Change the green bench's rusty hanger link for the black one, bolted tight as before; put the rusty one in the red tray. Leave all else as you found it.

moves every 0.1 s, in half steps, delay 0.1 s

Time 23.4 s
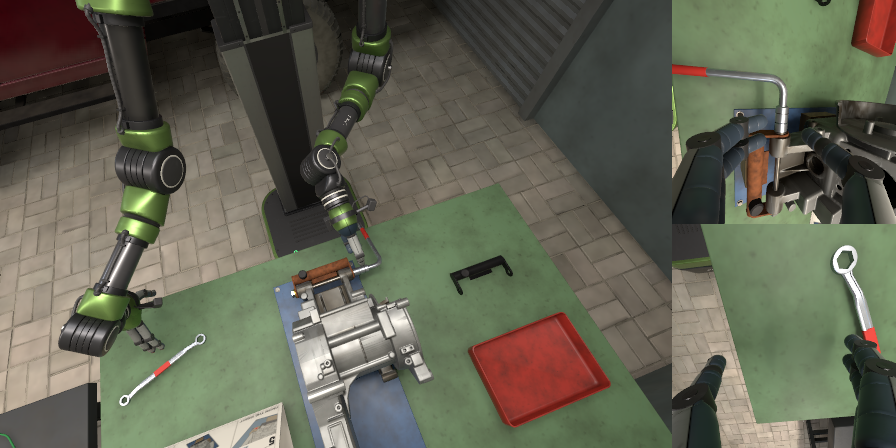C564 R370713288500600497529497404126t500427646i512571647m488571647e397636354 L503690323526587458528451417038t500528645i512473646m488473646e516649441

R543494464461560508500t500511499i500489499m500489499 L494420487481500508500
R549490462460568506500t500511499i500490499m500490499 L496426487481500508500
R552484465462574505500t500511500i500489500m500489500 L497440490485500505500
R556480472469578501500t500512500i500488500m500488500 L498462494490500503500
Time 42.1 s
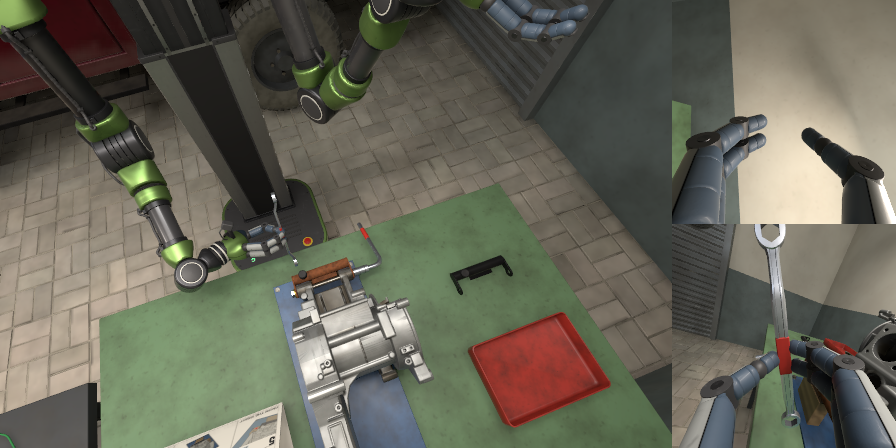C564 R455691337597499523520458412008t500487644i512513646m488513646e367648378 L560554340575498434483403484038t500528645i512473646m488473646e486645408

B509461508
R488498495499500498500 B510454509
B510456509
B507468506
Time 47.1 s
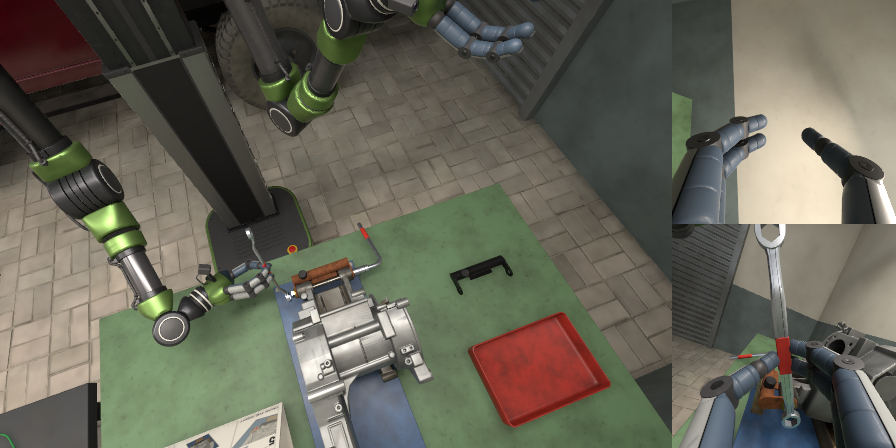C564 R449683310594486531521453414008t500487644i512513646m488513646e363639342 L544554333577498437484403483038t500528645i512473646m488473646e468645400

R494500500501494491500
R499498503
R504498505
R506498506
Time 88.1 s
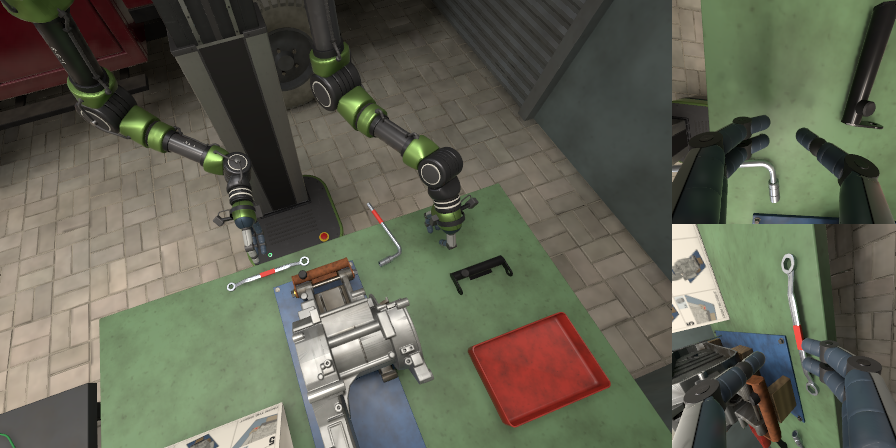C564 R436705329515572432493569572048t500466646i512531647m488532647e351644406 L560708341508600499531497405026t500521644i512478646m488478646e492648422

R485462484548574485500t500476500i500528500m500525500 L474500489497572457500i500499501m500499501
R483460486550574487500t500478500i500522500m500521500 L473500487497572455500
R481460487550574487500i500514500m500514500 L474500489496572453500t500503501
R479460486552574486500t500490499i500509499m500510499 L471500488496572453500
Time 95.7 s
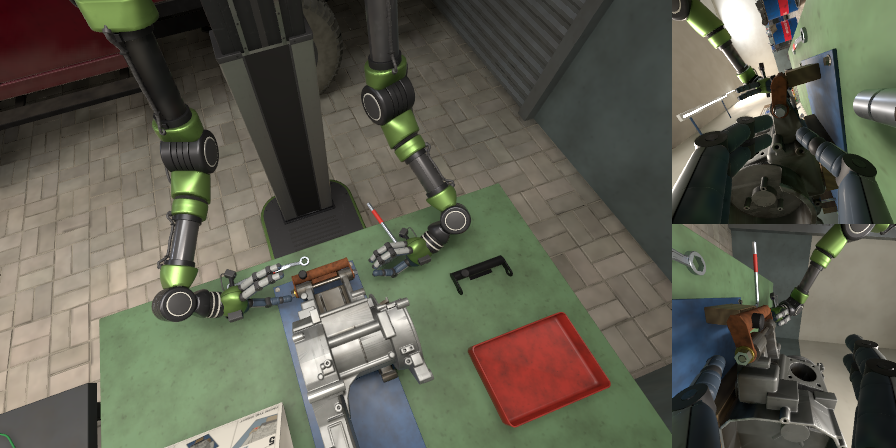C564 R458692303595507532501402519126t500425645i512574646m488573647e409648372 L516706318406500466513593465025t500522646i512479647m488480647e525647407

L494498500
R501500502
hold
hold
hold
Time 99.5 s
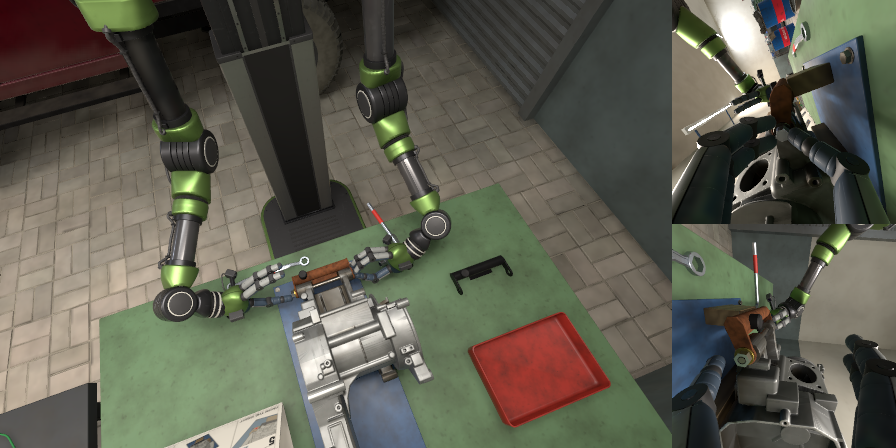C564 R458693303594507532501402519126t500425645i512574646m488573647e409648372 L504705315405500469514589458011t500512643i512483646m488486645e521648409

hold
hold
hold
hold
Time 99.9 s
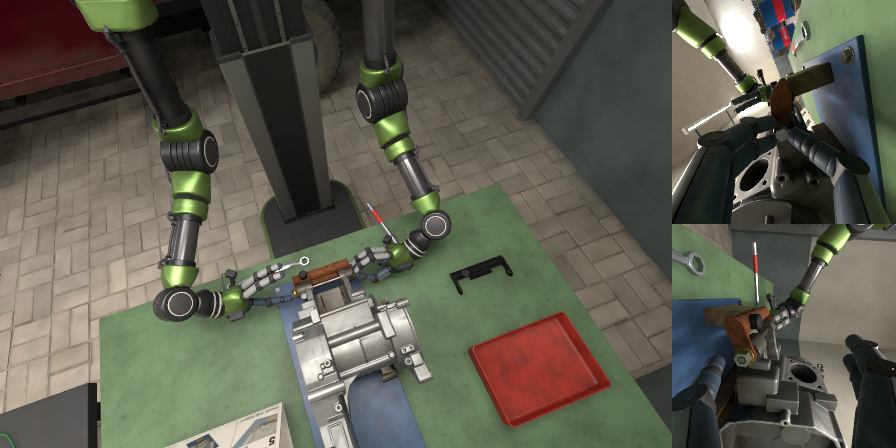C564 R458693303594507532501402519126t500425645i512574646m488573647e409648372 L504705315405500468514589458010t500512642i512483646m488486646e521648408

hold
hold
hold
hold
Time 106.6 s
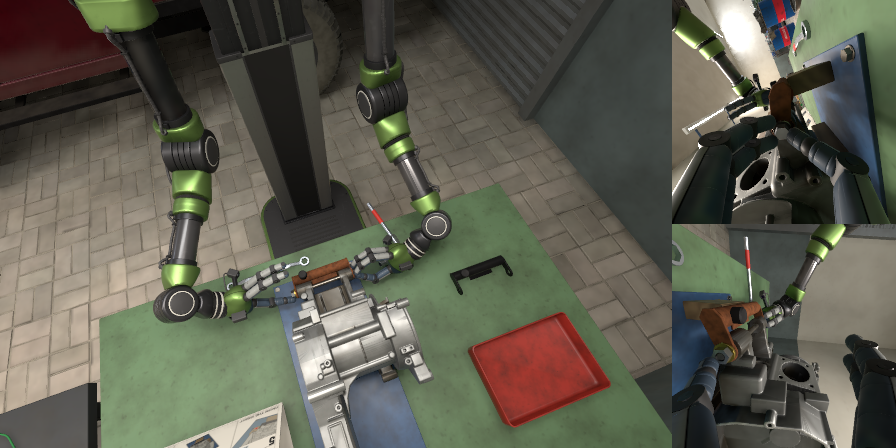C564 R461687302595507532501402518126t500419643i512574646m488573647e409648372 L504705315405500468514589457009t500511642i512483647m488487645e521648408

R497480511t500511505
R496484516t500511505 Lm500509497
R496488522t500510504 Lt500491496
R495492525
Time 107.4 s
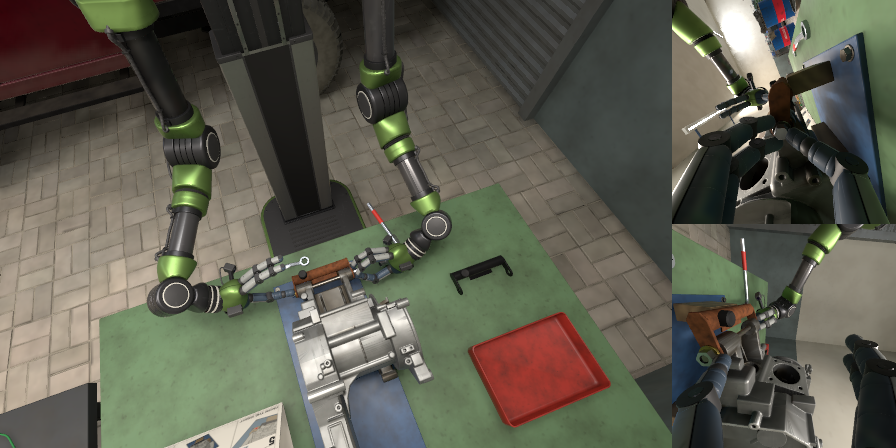C564 R460683305595507532501402520126t500431648i512574646m488573647e409648376 L504705315405500468514589457006t500510642i512482647m488493643e521648408

R498514515t500498499
R500518513t500496498
R502520508t500493498
R503522503t500491497
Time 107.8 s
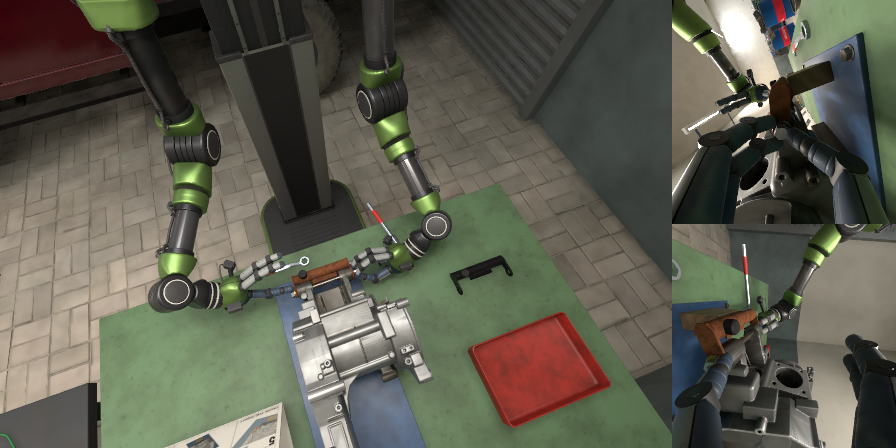C564 R459685307595507532501402519124t500433648i512574646m488573647e409649378 L504705315405500468514589457006t500510642i512482647m488493643e521648408

R506522498t500488496
R510518493t500486494
R508512485t500488495
R509506481t500490495
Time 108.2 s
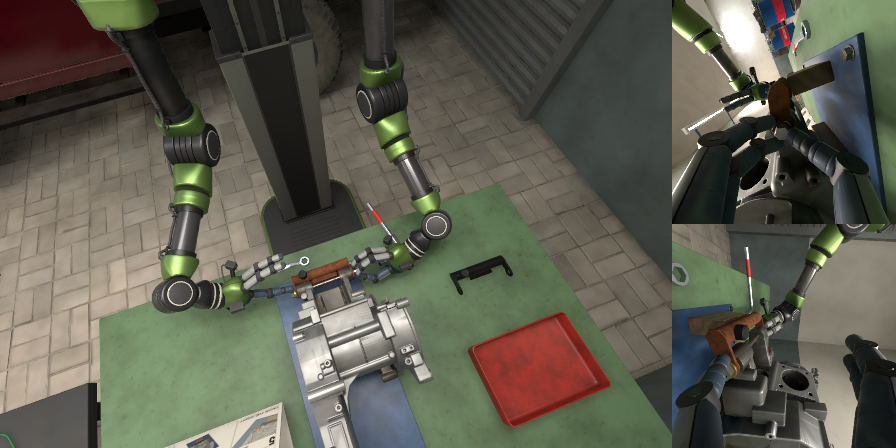C564 R459688307594507532502402517126t500428647i512574646m488573647e409648377 L504705315405500468514589457006t500511642i512482647m488493643e521648408

R506502479
R505498484t500500499
R504492486t500503501
R503488491t500504502
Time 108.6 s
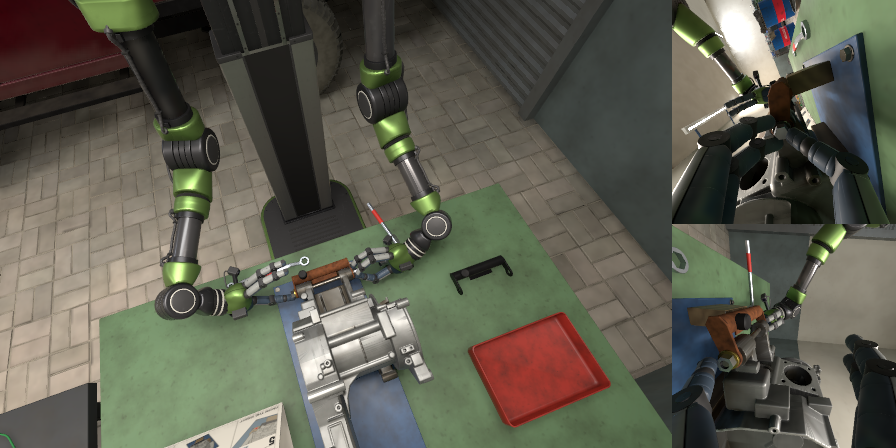C564 R461689303594507532501402518126t500418642i512574646m488573647e409648373 L504705315405500468514589458006t500510642i512482647m488493643e521648408

R502484493t500504503
R501482496t500506504
R500480500t500507504
R499480504t500509504
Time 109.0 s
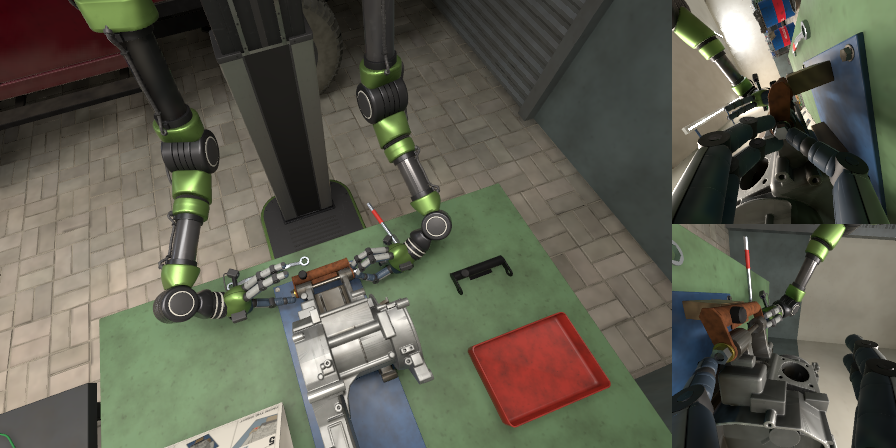C564 R461687302595507532501402518126t500418642i512574646m488573647e409648372 L504705315405500468514589458006t500510642i512482647m488493643e521648408

R499482511t500510505
R496484516t500511505
R496488520t500511505
R495492525t500510504
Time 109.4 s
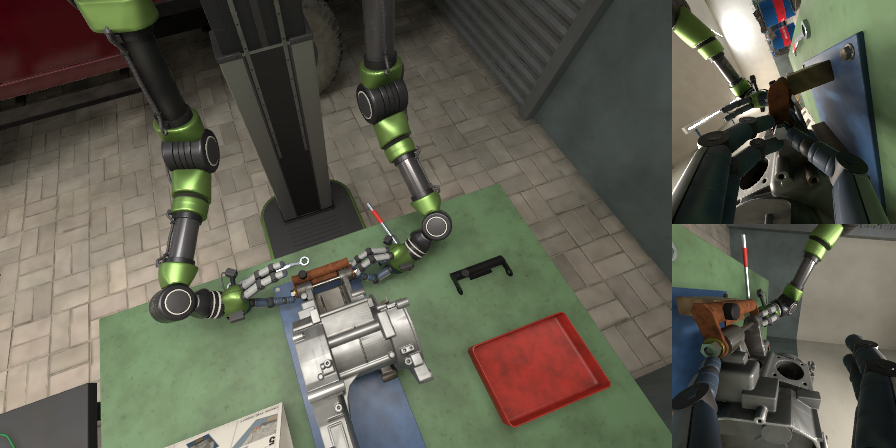C564 R461684301595507531501402520126t500422645i512574646m488573647e409648373 L504705315405500468514590458005t500510642i512481647m488493643e521648408

R494498529
R493504531t500507502
R494510529
R495510518t500499499
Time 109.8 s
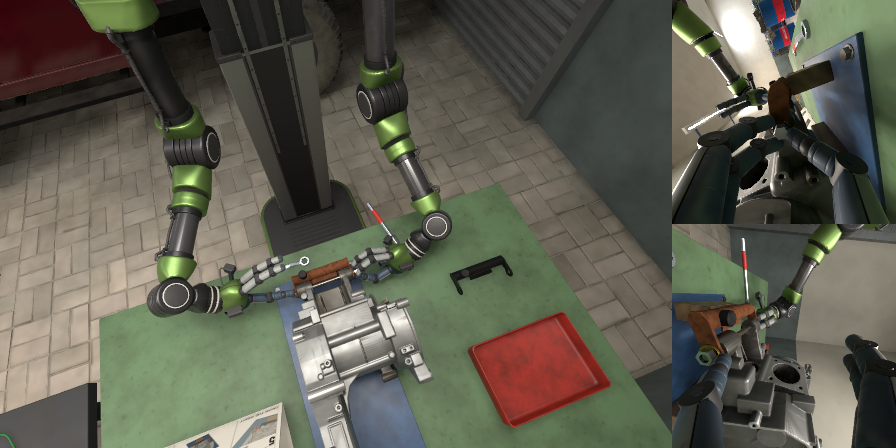C564 R460683305595507532501402521126t500431648i512574646m488573647e409648376 L504705315405500468514589458005t500510642i512482647m488494643e521648408

R498514513t500498499
R499516511t500496498
Rt500494498
Rt500491497
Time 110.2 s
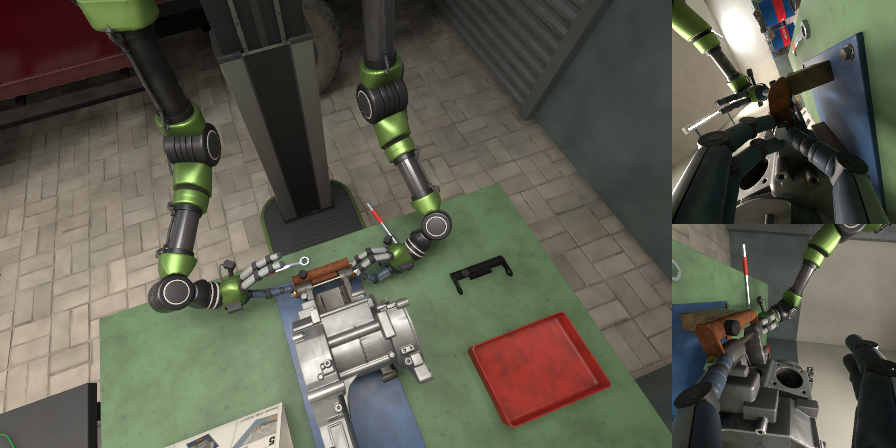C564 R459685307595507532501402519123t500433648i512574646m488573647e409649378 L504705315405500468514589458005t500510642i512482647m488494643e521648408

Rt500489496
Rt500489496
Rt500491496
Rt500492496
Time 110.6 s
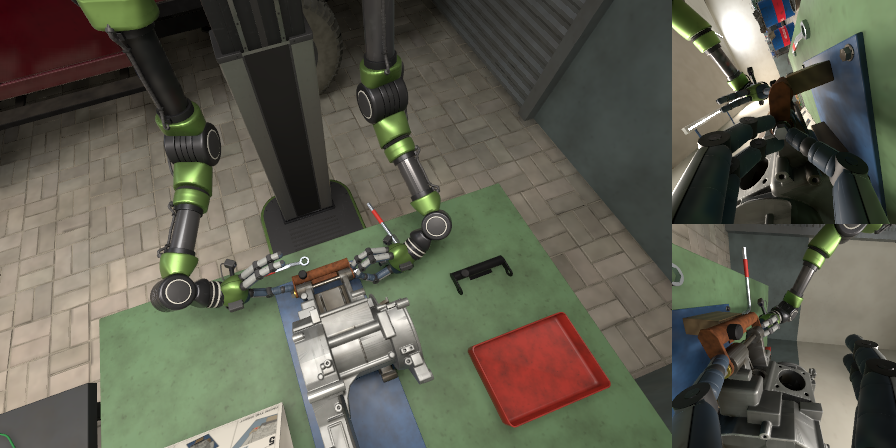C564 R459686308594507532501402518126t500428646i512574646m488573647e409649378 L504705315405500468514589457005t500510642i512482647m488494643e521648408

R499504498
R501508496
R500514492
R501514489
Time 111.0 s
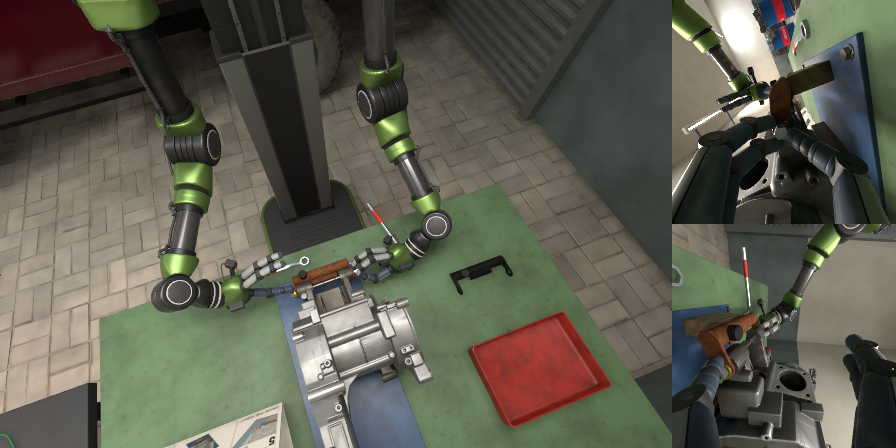C564 R459687308594506532501401517126t500423644i512574646m488573647e409649377 L504705315405500468514589457005t500510642i512482647m488494643e521648408

R502512487t500497499
R505508484t500499500
R504508486t500501501
R504510492t500503502
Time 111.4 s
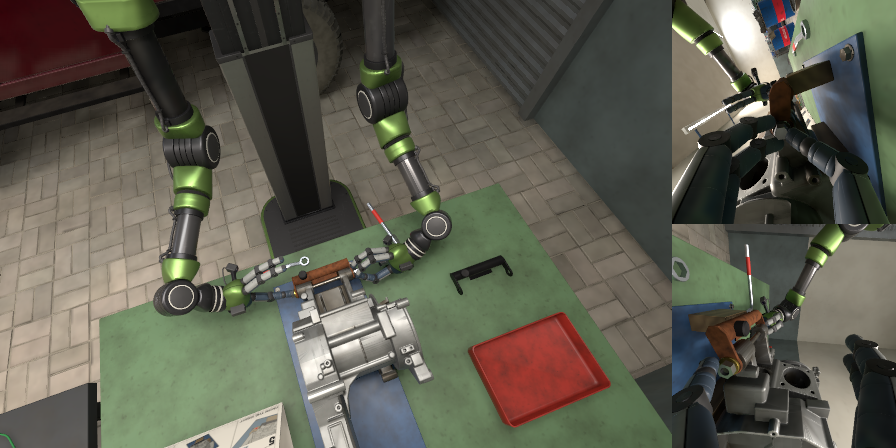C564 R460689306594506532501402517126t500419642i512574646m488573647e409648375 L504705315405500468514589458005t500510642i512482647m488494643e521648408

R499514498t500505503
R496516501t500505503
R494514502
R494508502t500502500
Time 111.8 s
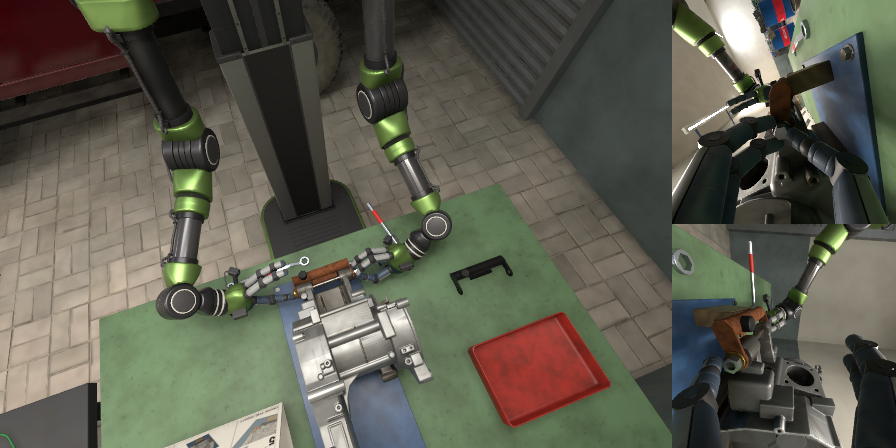C564 R460691304594507532501402518126t500423645i512574646m488573647e409648373 L504705315405500468514589458005t500510642i512482647m488494643e521648408

hold
hold
hold
hold
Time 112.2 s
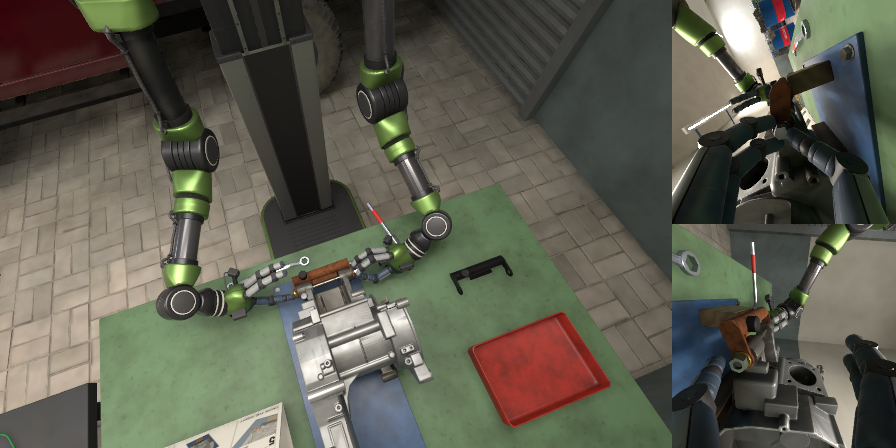C564 R459692304595507532501402518126t500425645i512574646m488573647e409648373 L504705315405500468514589458005t500510642i512482647m488494643e521648408

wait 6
R503494501
R505488503
R505484503
R503484503
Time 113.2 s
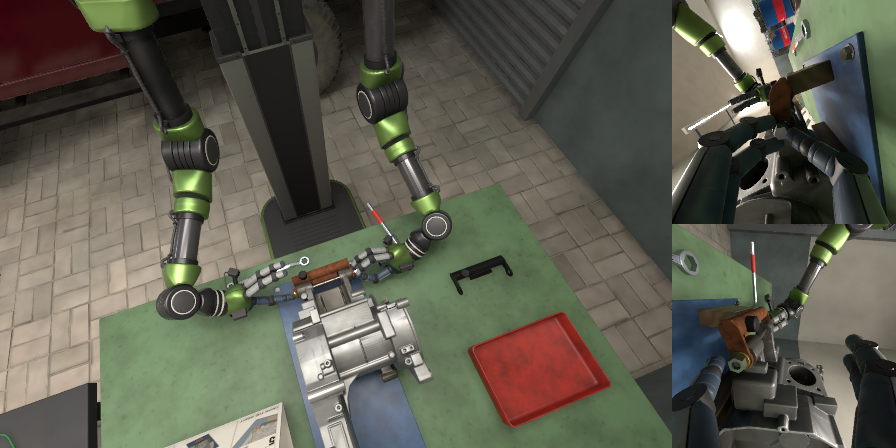C564 R460692304595507532501402518126t500425645i512574646m488573647e409648373 L504705315405500468514589458005t500510642i512482647m488494643e521648408

R501486497
R504486492t500501501
R505484488
R505484488t500504502
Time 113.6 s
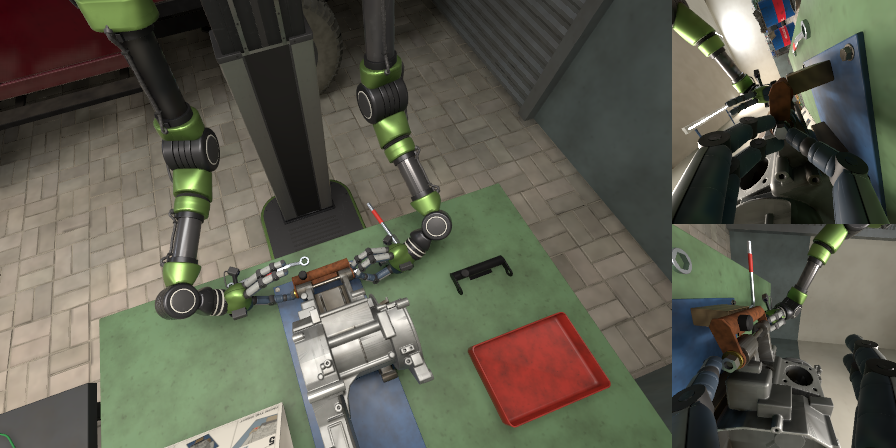C564 R460690304595507532501402518126t500422644i512574646m488573647e409648373 L504705315405500468514589458005t500510642i512482647m488494643e521648408

R503482491t500506503
R503480495t500507503
R500480500t500508504
R498480507t500509504
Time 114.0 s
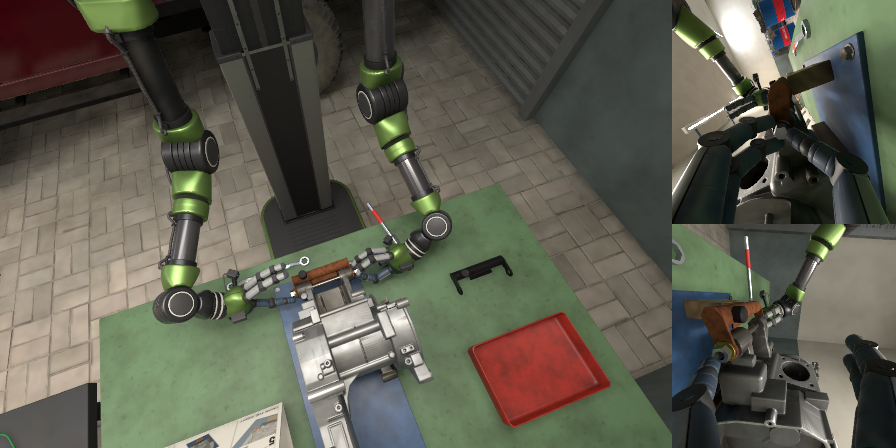C564 R461687301595507532501402518126t500420643i512574646m488573647e409648372 L505705315405500468514590458005t500510642i512482647m488494643e521648408

R495482512t500510504
R495484516t500510504
R494488521t500508503
R494494523
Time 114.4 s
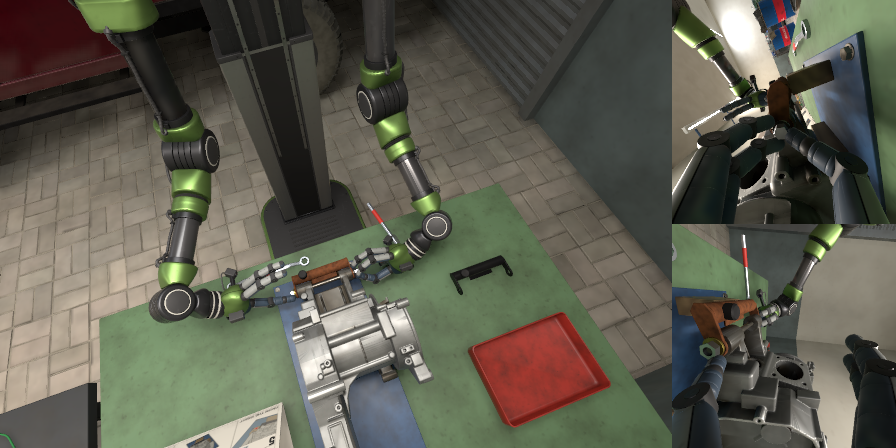C564 R461684301595507532501402520126t500428647i512574646m488573647e409648373 L505705315405500468514590458005t500510642i512481647m488494643e521648408

R493498523t500501500
R494504523t500498499
R494506521t500497499
R495510518t500495498
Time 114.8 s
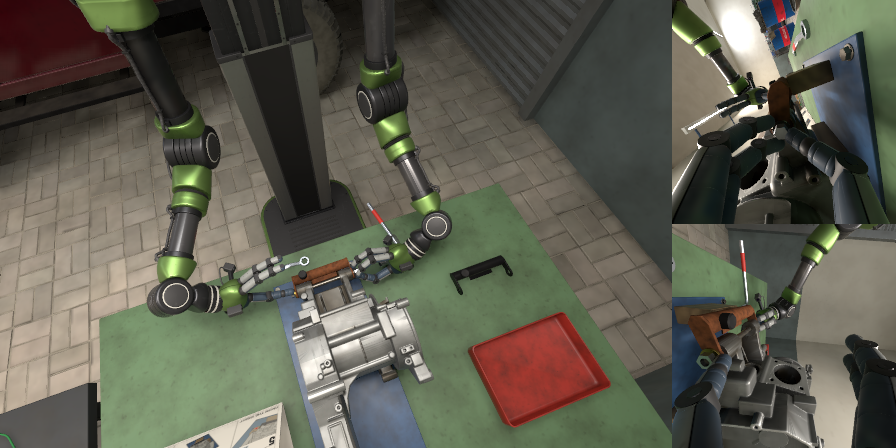C564 R460683305595507532501402519126t500431648i512574646m488573647e409648376 L505705315405500468514589458005t500510642i512482647m488495643e521648408

R496514514t500494498
R499516509t500493497
R499520504t500491497
R501522502t500489496
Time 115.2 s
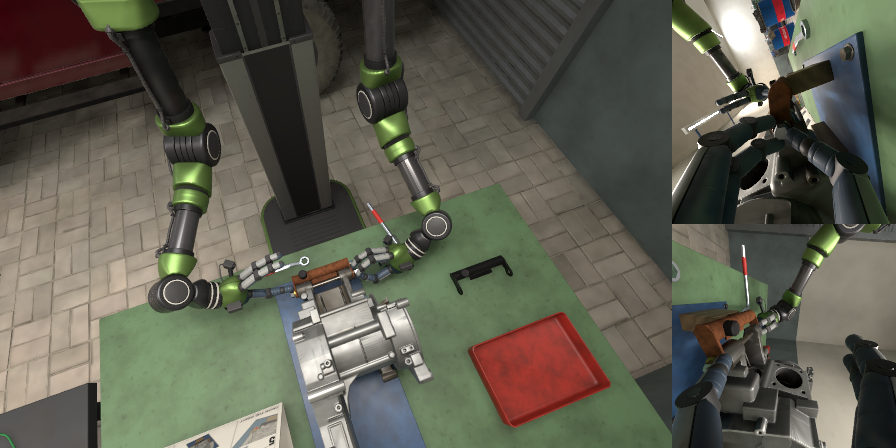C564 R459685307595507532501402519125t500432648i512574646m488573647e409649377 L504705315405500468514589457005t500510642i512482647m488495643e521648408

R503520495t500488495
R505514488t500491495
R505510484t500492496
R505506482
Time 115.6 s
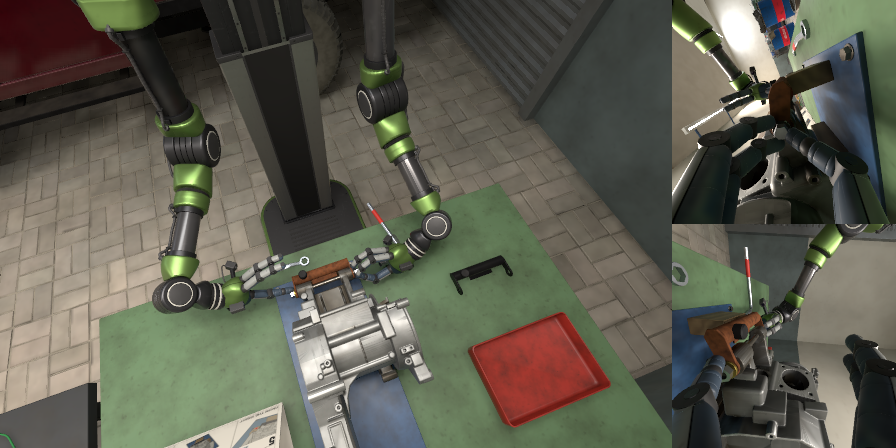C564 R459688307594506532501402517126t500423645i512574646m488573647e409648376 L504705315405500468514589457004t500510642i512482647m488495643e521648408

R505502482t500499500
R504496484t500502501
R505492488t500504502
R503488491t500506503
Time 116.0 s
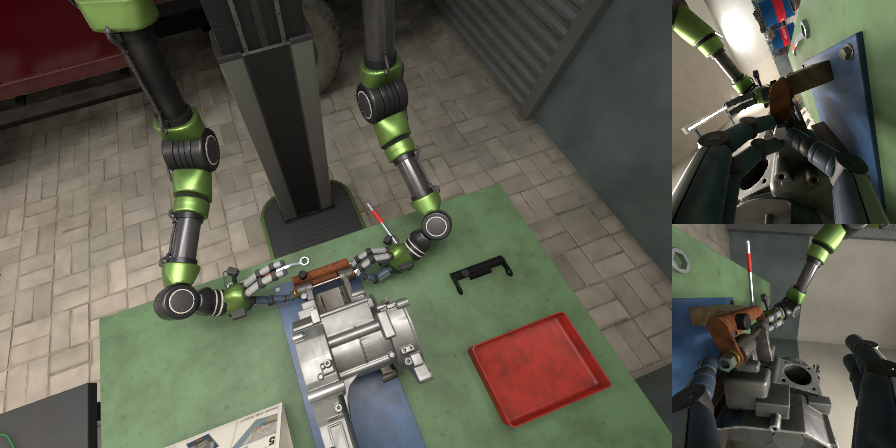C564 R460689303595507532501402518126t500418642i512574646m488573647e409648373 L504705315405500468514589458004t500510642i512482647m488494643e521648408

R502486493t500506503
R501482496t500507503
R500480500t500508504
R499478504t500509504
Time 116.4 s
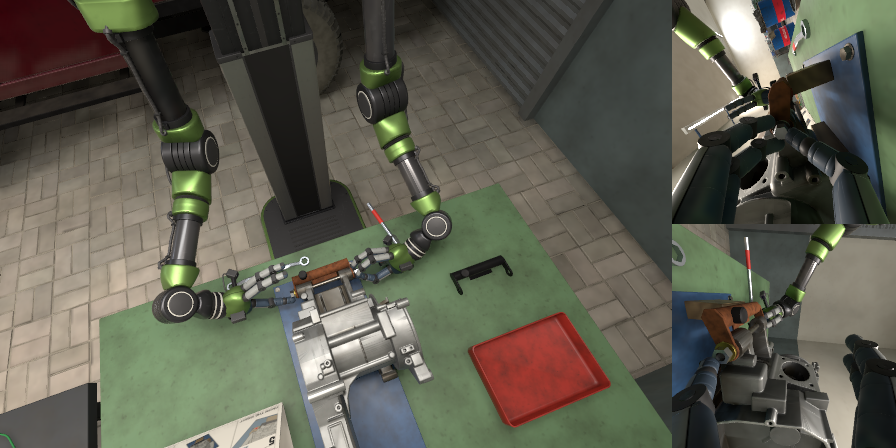C564 R461687302595507532501402518126t500419643i512574646m488573647e409648372 L504705315405500468514589458005t500510642i512482647m488494643e521648408

R499480511t500511504
R496482516t500512505
R496488522t500511504
R495492525
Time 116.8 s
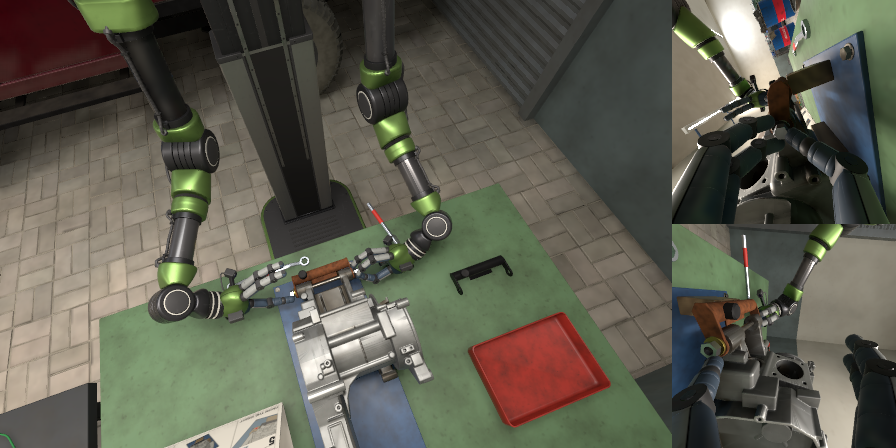C564 R460684301595507531501402520126t500425645i512574646m488573647e409648373 L505705315405500468514590458005t500510642i512481647m488495643e521648408

R494498529
R494504527
R493506519t500497499
R494510514t500494498
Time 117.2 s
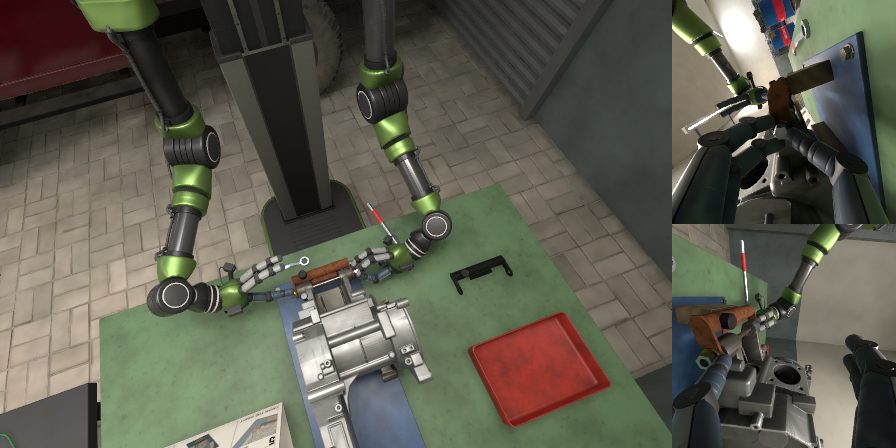C564 R460683305595507532501402519125t500432648i512574646m488573647e409648376 L505705315405500468514589458004t500510642i512482647m488495643e521648408

R495514512t500494498
R497516509t500493498
R497520505t500491497
R501520502t500488496
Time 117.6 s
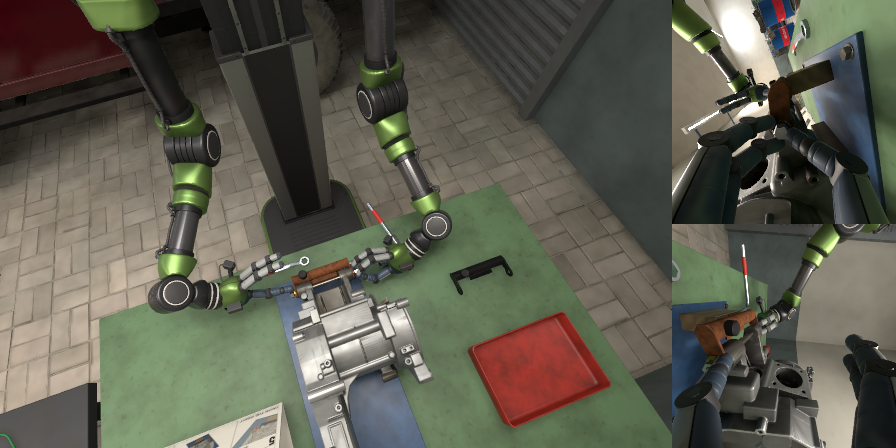C564 R459685307595507532501402519124t500433648i512574646m488573647e409648377 L505705315405500468514589457004t500510642i512482647m488495643e521648408

R503518495t500487495
R503514489t500490495
R503510482t500492496
R505506482t500496497
